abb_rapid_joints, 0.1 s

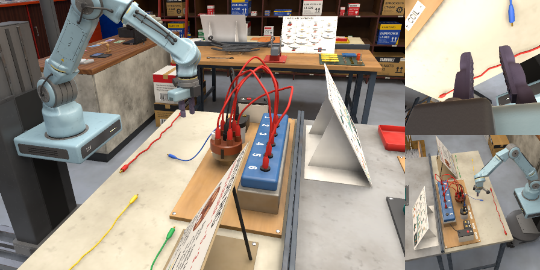R joints 16 34 26 98 -36 59 32, 586 10 162, 4 -2 -100, -49 -87 0, 29. Torso joints 438. Base. Camera 943 -998 575, -27 86 -43, 96 29 -3
MoveAbsJ [16.4,34.2,26.0,98.3,-36.0,58.5,32.3], vmax, fine, tool0;
g_MoveTo 29.1;
Set_torso [437.8];
Set_base [0.0,0.0,0.0];

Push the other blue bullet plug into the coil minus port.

MoveAbsJ [21.4,40.3,27.7,94.5,-31.8,70.1,22.6], vmax, fine, tool0;
g_MoveTo 32.1;
Set_base [-0.1,0.0,0.0];
